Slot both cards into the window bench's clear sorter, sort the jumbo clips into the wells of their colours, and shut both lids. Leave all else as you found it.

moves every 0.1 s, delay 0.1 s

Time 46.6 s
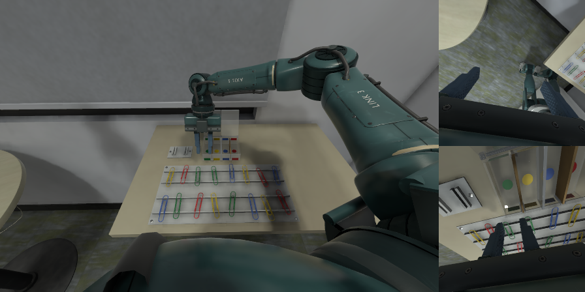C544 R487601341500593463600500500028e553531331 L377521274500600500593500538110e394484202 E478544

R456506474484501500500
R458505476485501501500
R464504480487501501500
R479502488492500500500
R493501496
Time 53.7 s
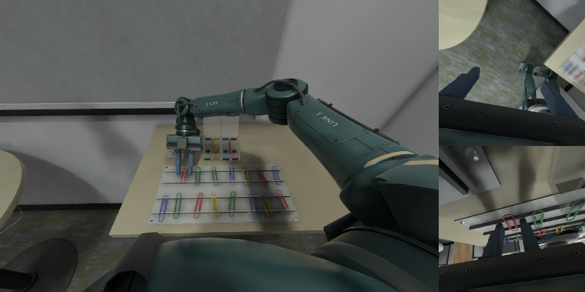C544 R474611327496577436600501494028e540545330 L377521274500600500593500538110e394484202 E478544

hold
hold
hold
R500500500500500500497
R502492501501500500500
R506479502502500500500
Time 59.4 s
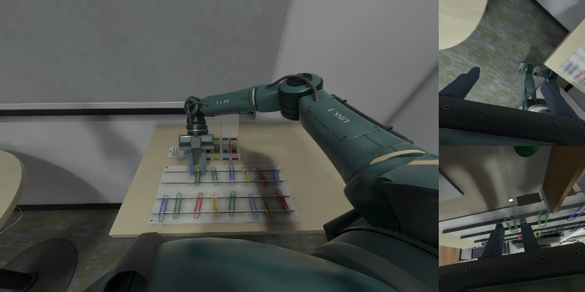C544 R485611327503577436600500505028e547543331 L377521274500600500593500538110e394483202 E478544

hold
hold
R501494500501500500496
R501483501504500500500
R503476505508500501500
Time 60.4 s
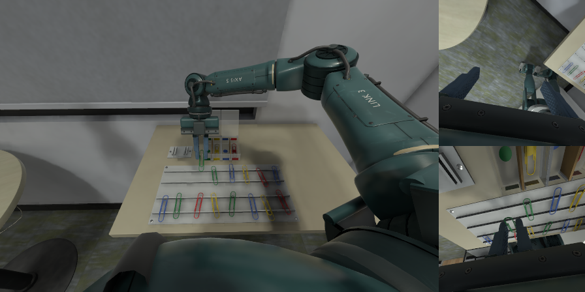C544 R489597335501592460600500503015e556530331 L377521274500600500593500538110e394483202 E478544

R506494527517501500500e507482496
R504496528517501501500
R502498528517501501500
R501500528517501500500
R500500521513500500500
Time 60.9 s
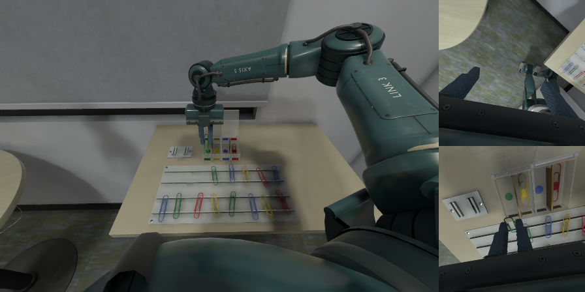C544 R492594352500600494600500501015e560521329 L377521274500600500593500538110e394483202 E478544

R500499510
hold
hold
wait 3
R500501499
hold
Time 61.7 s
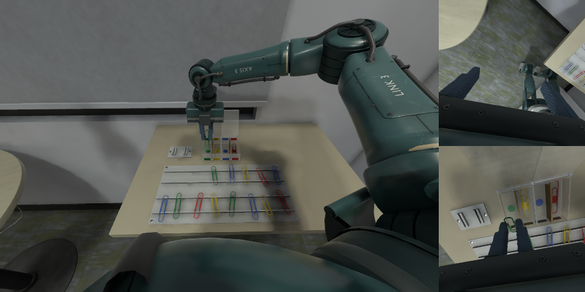C544 R492594354500600500600500502015e560521329 L377521274500600500593500538110e394483202 E478544

R500501500
hold
R500500500501500500500
R500501500
R500509501500501500500
R500518501500501500500
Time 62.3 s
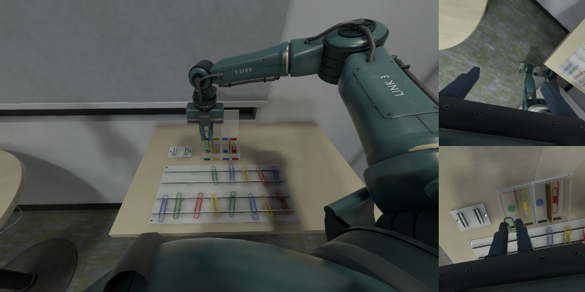C544 R492595354500600501600500501015e560521329 L377521274500600500593500538110e394484202 E478544

R500520501
R500517500500500500513
R500510500
hold
hold
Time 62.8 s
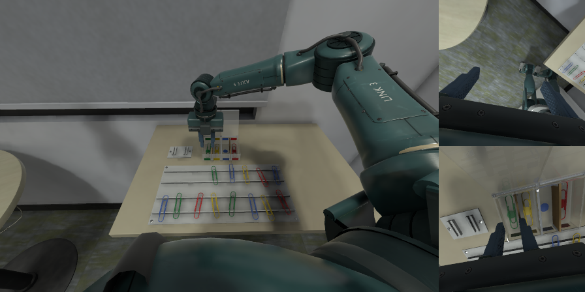C544 R492603354500600500600500501028e559525330 L377521274500600500593500538110e394483202 E478544

R500498499
R501490496496499500500
R502483491491499500500
R504488485488498499500
R505498479485497499500
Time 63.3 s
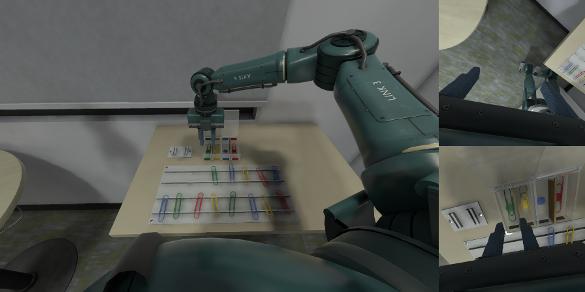C544 R493599351500600492600500502028e560524330 L377521274500600500593500538110e394483202 E478544

R506504478484497499500
R506505478484497499500e498508502
R505506477483497499500
R505506477484497499500
R506507478484498499500
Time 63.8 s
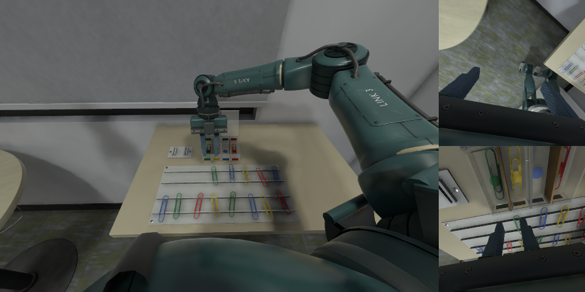C544 R496601339504592462600499508028e560529330 L377522274500600500593500538110e394484202 E478544

R506506478484498498500
R506506478484497498500
R505506480485497499500
R503504487491498500500
R501501496497500500500
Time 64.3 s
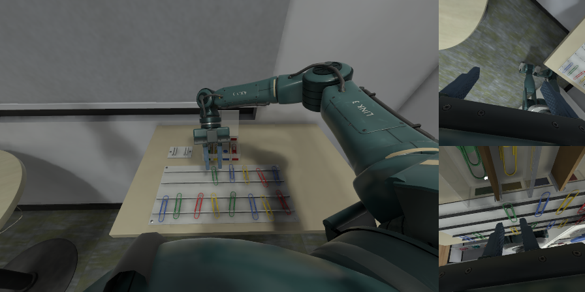C544 R499605327508578437599500512028e559537331 L377522274500600500593500538110e394484202 E478544

hold
hold
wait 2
R500508500500498500500
R500515500
R500515500
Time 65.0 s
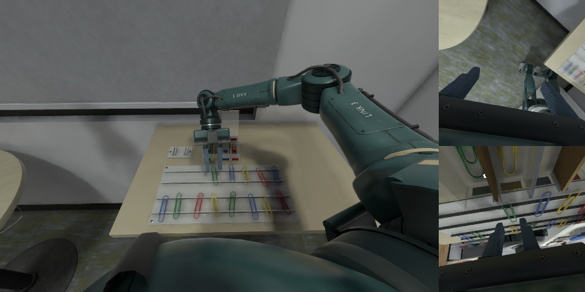C544 R499606327508577437599500513028e558539331 L377522274500600500593500538110e394484202 E478544

R500512500500499500500
hold
hold
R500500500
R500500500500500500485
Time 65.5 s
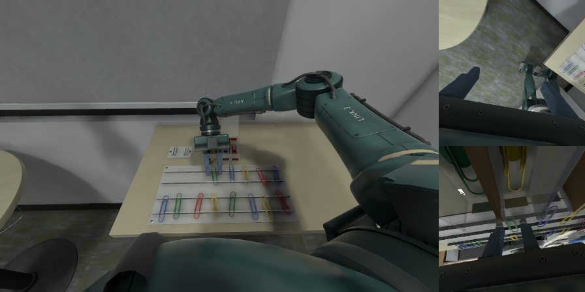C544 R499611327510577437599500515028e557542331 L377522274500600500593500538110e394484202 E478544

hold
hold
hold
R500494500502500500500e502492501
R499483501504501500497e504485500
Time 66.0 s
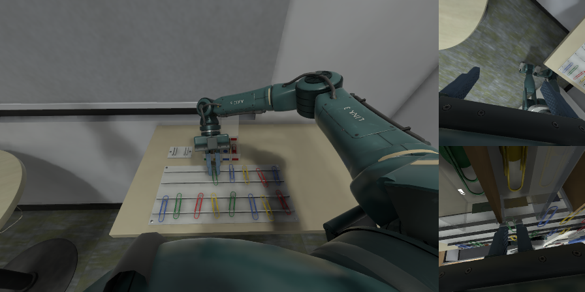C544 R499611327510577437599500515015e557542331 L377522274500600500593500538110e394484202 E478544

R497476505508502501500e507478499
R494477510513502501500e507477498
R492480515516503501500e504479498
R490483520517503501500e502479497
R491488523517503501500
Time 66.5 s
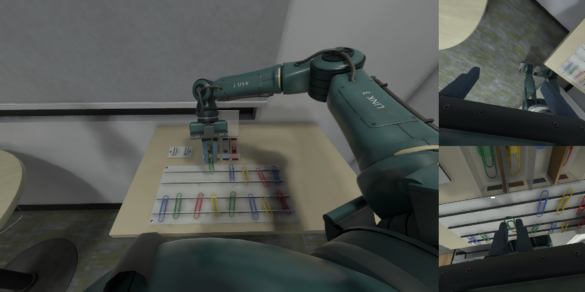C544 R496599332506589455599499510015e560531331 L377521274500600500593500538110e394484202 E478544

R492492525517503502500
R494495526516503502500
R496496527516504501500
R497497527517503501500
R498499527517503502500
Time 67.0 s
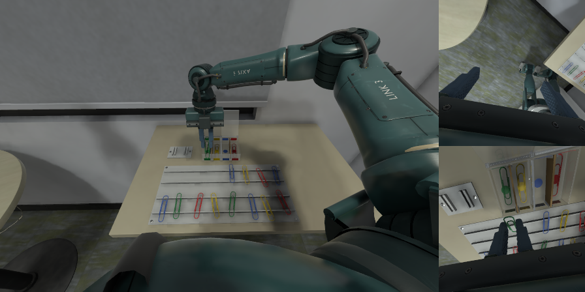C544 R492595347502599485600499504015e560524329 L377521274500600500593500538110e394484202 E478544

R499500521513503501500
R500500510506501500500
hold
hold
hold
R500510499500500501500
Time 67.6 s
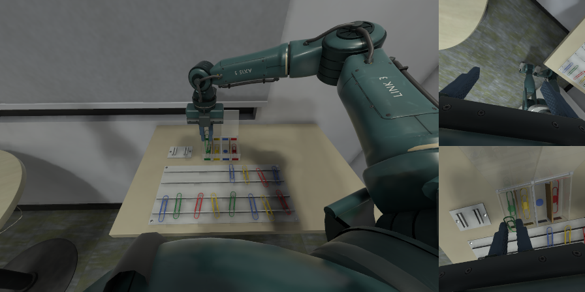C544 R492595354501600500600499501015e560521329 L377521274500600500593500538110e394484202 E478544

R499519499500501501500e498504501
R500520499e496507502
R500515499500500500513e498507502
R500510500
hold
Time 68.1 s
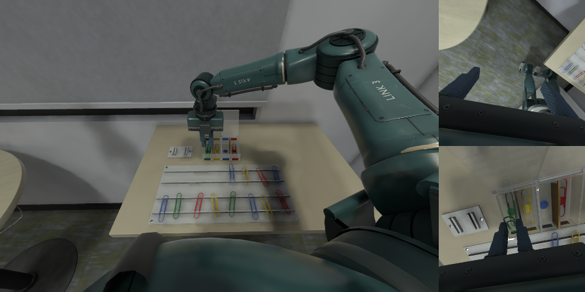C544 R492603353500600500600500501019e559524330 L377521274500600500593500538110e394484202 E478544

hold
R501498499499500500500
R504489495496500500500
R508482491492500500500
R512488485488500500500
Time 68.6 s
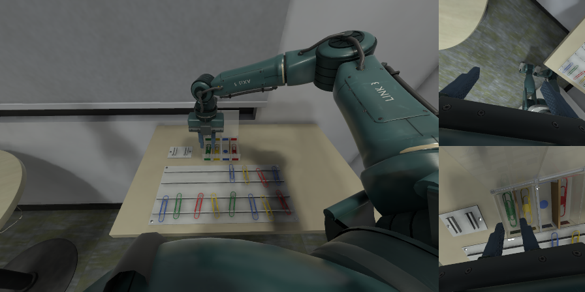C544 R493602352500600498600500501028e560524329 L377522274500600500593500538110e394484202 E478544

R516498481485500500500
R518505479484500500500
R518506479483500500500
R518506479483500500500
R518506479484500500500
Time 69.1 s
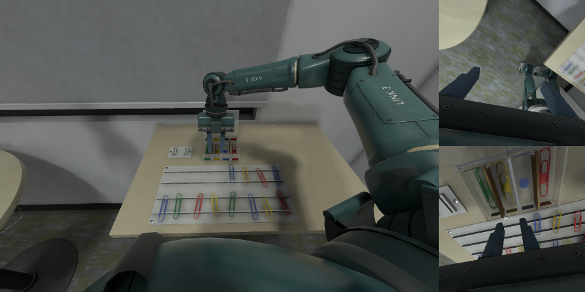C544 R501600342500596471600501500028e568528329 L377522274500600500593500538110e394484202 E478544

R518506480484500500500e509508499
R518506479483500499500e508510499
R517506480484501499500e509514499
R516506481485501500500e510512498
R510504488491500500500
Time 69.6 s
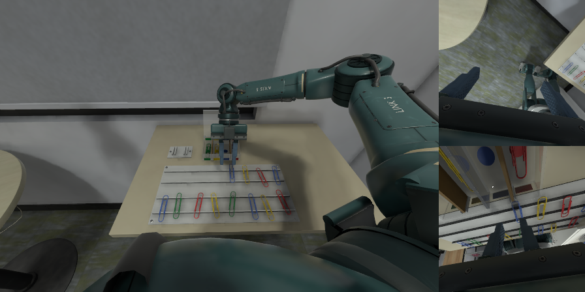C544 R512604330499580440600500499028e575535328 L377521274500600500593500538110e394484202 E478544

hold
hold
R500500501500500500500
R500501500
R500507500500499500500
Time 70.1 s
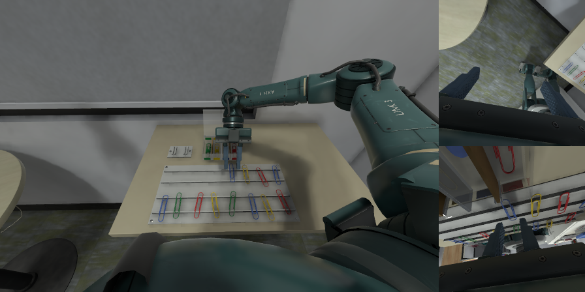C544 R513604328499577436600500499028e575535328 L377521274500600500593500538110e395483202 E478544

R500514500
R500515500499499500500
R500511500
R500506500
hold
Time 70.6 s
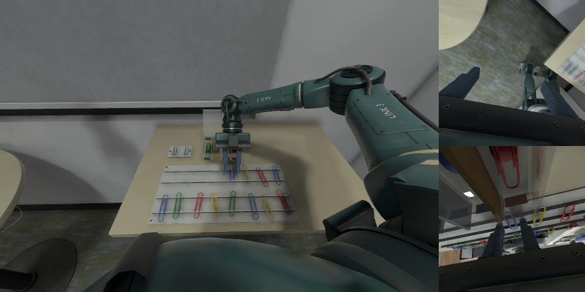C544 R513610327500576435600500501028e573539329 L377521274500600500593500538110e394483202 E478544

hold
R500500500501500500485
hold
hold
hold
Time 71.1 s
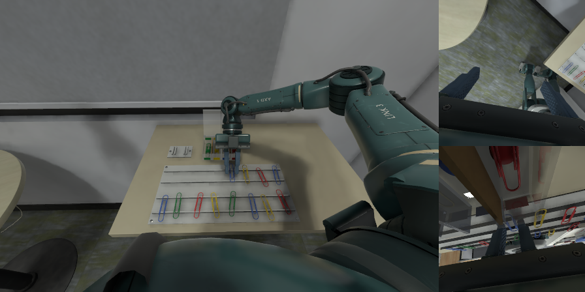C544 R513610327500577436600500501017e573539329 L377521274500600500593500538110e394483202 E478544

R500498500500500500496
R500489501502500500500
R499479503506500500500
R497476507511500500500
R496479511515500500500
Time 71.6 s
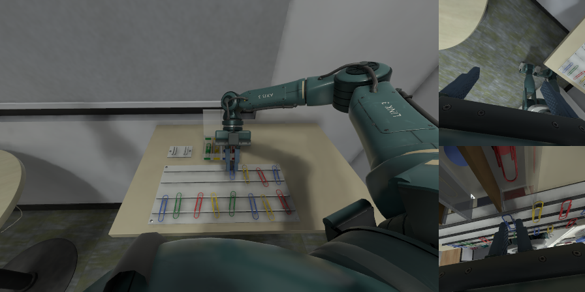C544 R513605328500579439600500501015e575536328 L377521274500600500593500538110e394483202 E478544

R494483517517500500500
R493487520517500500500e499482498
R494491522516500500500e499484498
R496495524516500500500e499487498
R497497525517500500500
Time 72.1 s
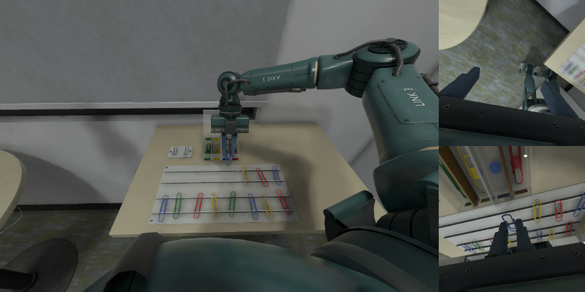C544 R510597338500594466600500501015e576527327 L377521274500600500593500538110e394484202 E478544

R497497525517500500500
R498499525517500501500
R499500523515500501500
R500500515510501500500
hold
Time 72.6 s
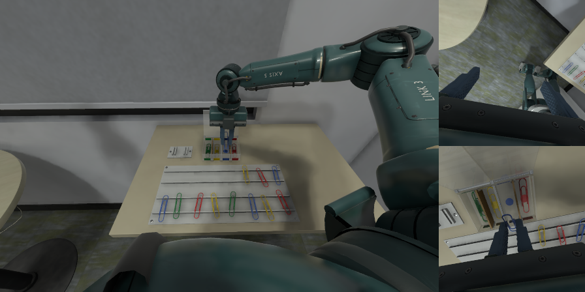C544 R509596351500600496600500501015e577522326 L377521274500600500593500538110e394484202 E478544

hold
R500500500
R500501500
R500508499
R500515499
R500517499
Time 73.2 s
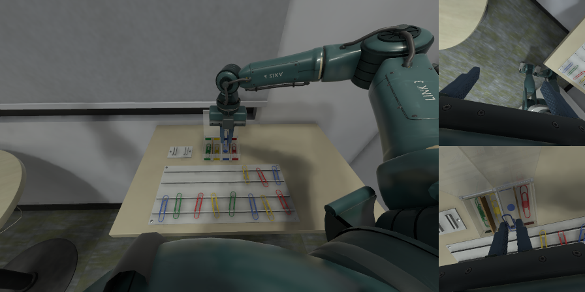C544 R509597352500600500600500500015e576523326 L377521274500600500593500538110e394483202 E478544

R500514500500500500513
R500507500
R500502500
hold
R500499499
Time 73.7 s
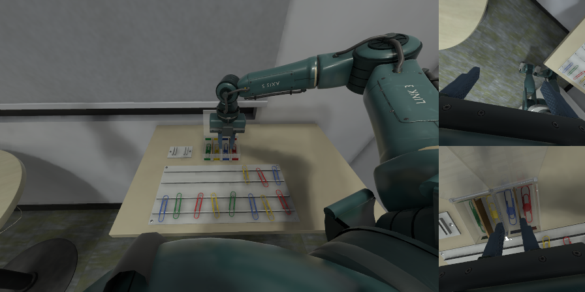C544 R509603352500600500600500501028e576525327 L377521274500600500593500538110e394483202 E478544

R502491496496499500500
R506483492492499500500
R510488487488500500500
R512497482485500500500
R513504480484500500500e506505499
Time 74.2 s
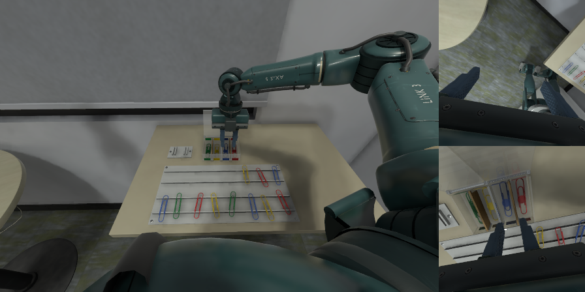C544 R511598349500599489600500501028e578525326 L377521274500600500593500538110e394484202 E478544

R513506480483500500500
R513506480483500500500
R514506480484500500500
R514507481484500499500
R513506481484500499500
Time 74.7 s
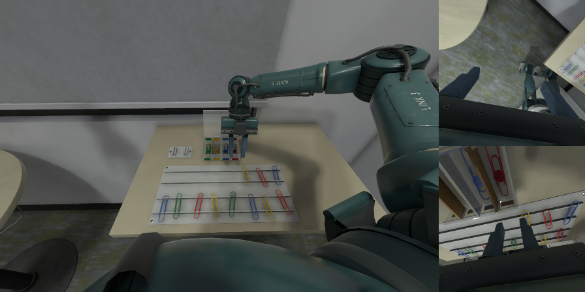C544 R519601337500591459600501501028e582530325 L377522274500600500593500538110e394484202 E478544

R513506480484499500500
R512506481485499500500
R508504489490500500500
hold
hold
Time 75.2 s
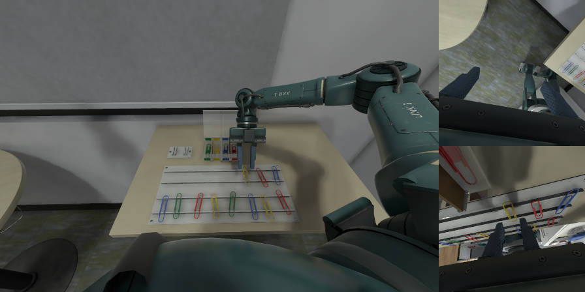C544 R525604328501577436600500501028e584536325 L377521274500600500593500538110e394484202 E478544

hold
R500500500
R500501500
R500508499
R500515499500499499500
R500515499e493502503
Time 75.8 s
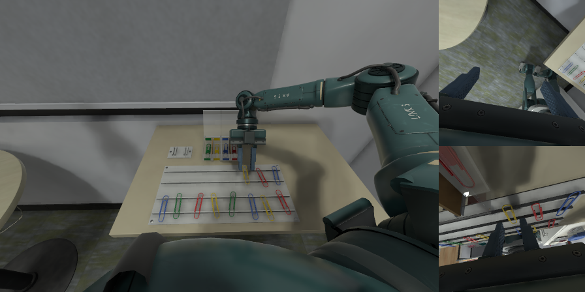C544 R525607328501577436600500501028e584536325 L377522274500600500593500538110e394484202 E478544

R500512500e495500502
R500506500e498502501
hold
hold
R500500500500500500485
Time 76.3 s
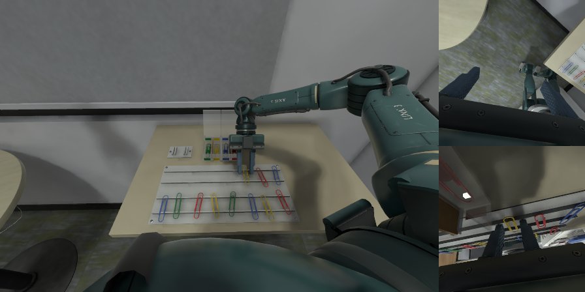C544 R525611327502576436600500502028e582537326 L377521274500600500593500538110e394484202 E478544

hold
hold
hold
R499497500501500500500
R498487501502500500497
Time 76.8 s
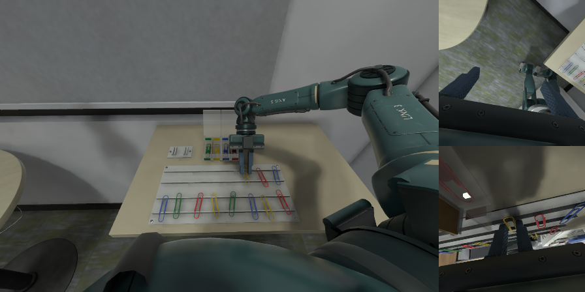C544 R525611327502577436600499502015e582537326 L377521274500600500593500538110e394483202 E478544

R495476503505500500500
R486475506510500500500
R477479509515500500500
R471485512517500500500
R470489514517501501500
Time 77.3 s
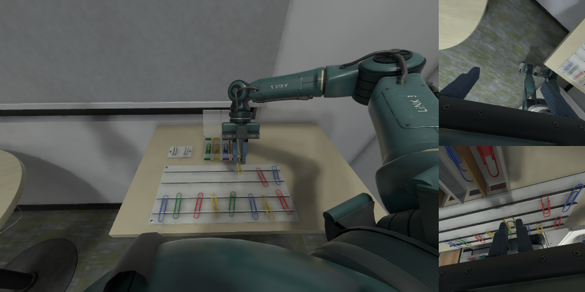C544 R516599332502589454600499502015e580529326 L377521274500600500593500538110e394483202 E478544

R471491518517501501500
R473492521517500501500e480483503
R477494526517500500500
R482496530517501500500
R488498532517501501500
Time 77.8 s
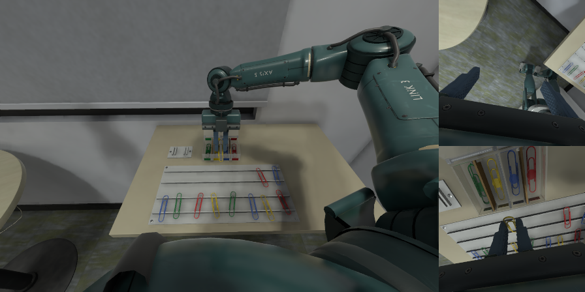C544 R503595343501598482600499501015e572523327 L377521274500600500593500538110e394483202 E478544

R493499530516500501500
R497500519510500500500
R499500507
hold
hold
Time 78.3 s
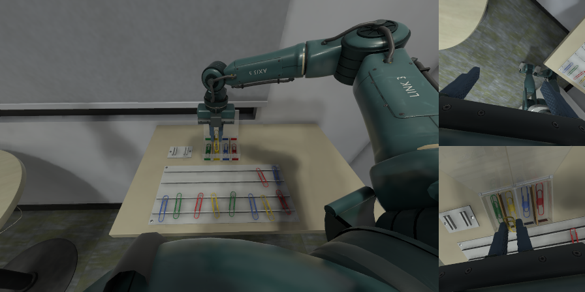C544 R500595353501600500600499501015e568521328 L377521274500600500593500538110e394484202 E478544

R500509500500500501500
R500517500
R501519500
R500516500500500500513
R500510500
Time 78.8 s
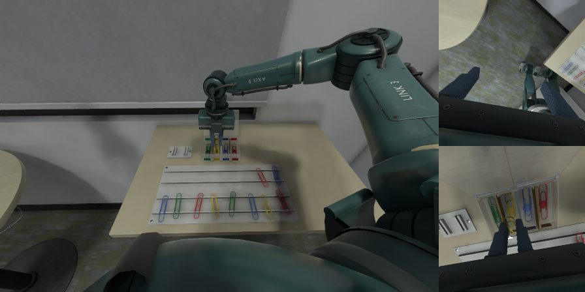C544 R500602353500600500600500501016e568524328 L377521274500600500593500538110e394484202 E478544

hold
hold
R501498499499500500500
R507489495497499500500
R514481491493498499500
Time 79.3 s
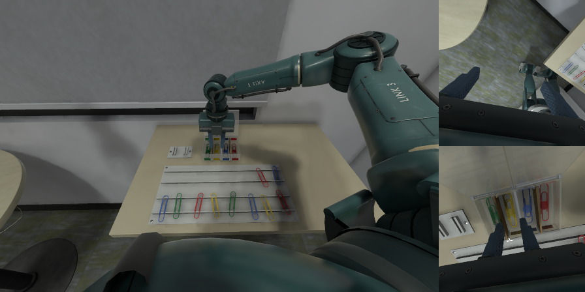C544 R501602353500600499600500501028e568525328 L377521274500600500593500538110e394484202 E478544

R522488485488497499500e517496495
R528500480485496498500
R532505478484495498500
R532506478483495498500
R531507478483496498500
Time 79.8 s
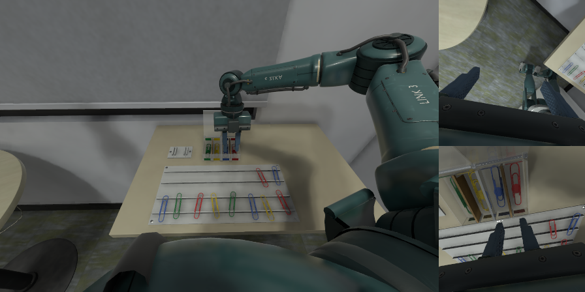C544 R515600343503597475600499508028e577525326 L377522274500600500593500538110e394484202 E478544

R531507478483496498500
R531506479483495498500
R531506479483495498500
R529507479484495498500e510507496
R527506481485496498500
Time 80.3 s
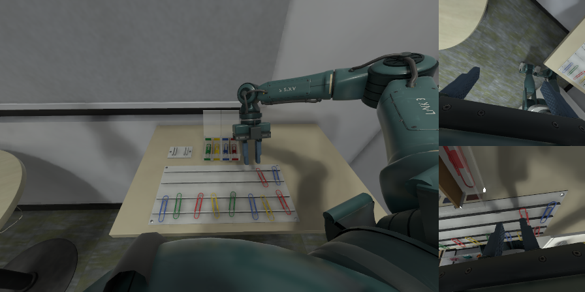C544 R532603331510583446599500517028e586532324 L377522274500600500593500538110e394484202 E478544

R516503489491498498500
R505501497497499499500
hold
R500500500
R500501500
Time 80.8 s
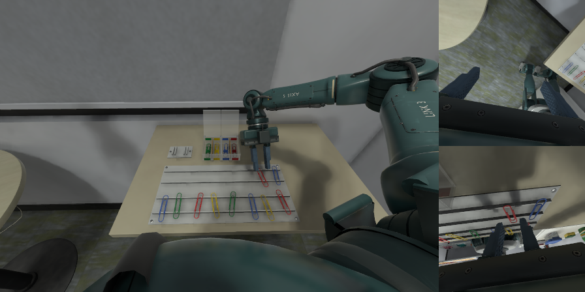C544 R538604327513576437598500520028e588533323 L377521274500600500593500538110e394483202 E478544

R500508499501499500500
R499514499
R499515499500499500500
R500512500
R501506500
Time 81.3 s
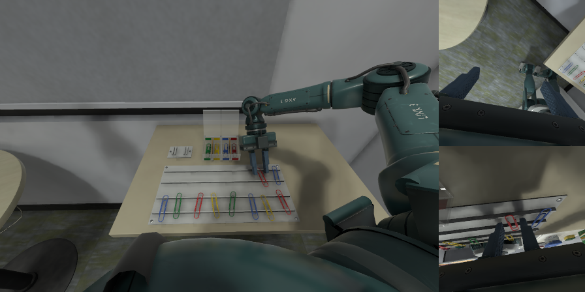C544 R538610326514577437598500522028e587535323 L377521274500600500593500538110e394483202 E478544

R500502500
hold
R500500500500500500485
hold
hold
hold
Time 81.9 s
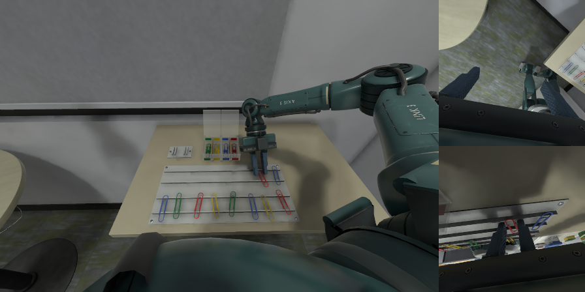C544 R538611327514577437598500522016e587536324 L377521274500600500593500538110e394483202 E478544

R500498500501500500497
R498487501502501500497
R494476503505502501500
R487473508510503501500
R480477512515504501500e499480498
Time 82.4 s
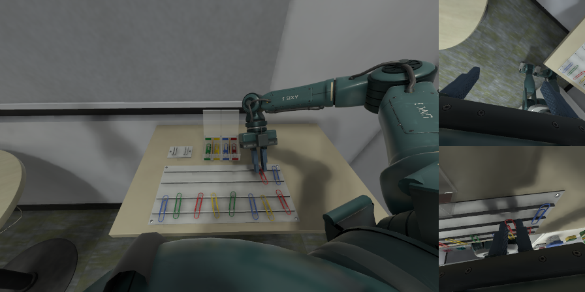C544 R536605327512579440598500520015e588534322 L377521274500600500593500538110e394483202 E478544

R476482515516505502500
R474486518517505502500
R475489522517505502500
R478491526517505502500
R483494529517505502500
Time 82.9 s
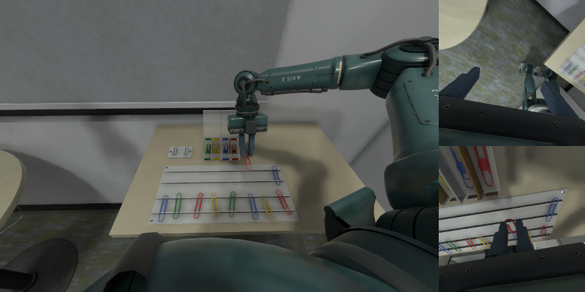C544 R524596337506594467599498511015e586525323 L377521274500600500593500538110e394484202 E478544

R488496531517505502500
R492498533517505503500
R495499532515504503500e498493499
R498499519509503501500e497495500
hold
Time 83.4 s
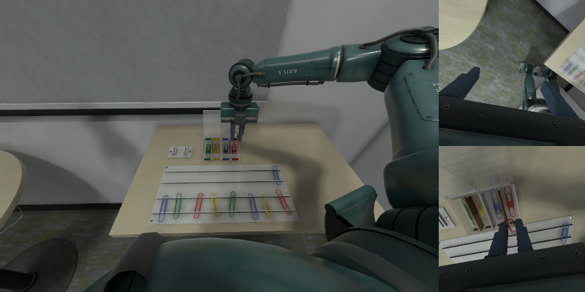C544 R517594354500600497600500502015e583522323 L377521274500600500593500538110e394484202 E478544

R500501500501500500500
hold
hold
R501511499
R501521499499500500500
